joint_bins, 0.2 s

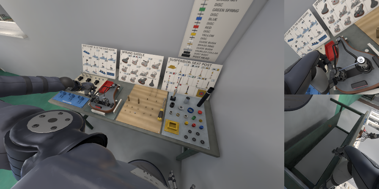R joints -50 12 -5 100 125 -31 135, 229 -164 702, 95 -2 -30, -5 98 -22, 96, tips 15 -12 123, 21 106 124, 4 106 125, -13 107 122, -28 104 102. L joints 58 114 -94 112 57 -22 47, 321 593 923, -1 0 -100, -92 -38 0, 0, tips 18 -34 106, 19 -56 108, 7 -43 65, -9 -40 58, -21 -40 52. Torso joints 739. Head 32 49. Camera 116 41 1448, 56 35 -75, 52 -85 0

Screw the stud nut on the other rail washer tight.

128 128 128 129 128 128 128 255 128 128 128 128 128 128 128 128 128 128 128 128 128 128 128 99 128 145 120 181 152 67 0 128 128 128 128 128 128 128 128 128 128 128 128 128 127 127 128 128 128
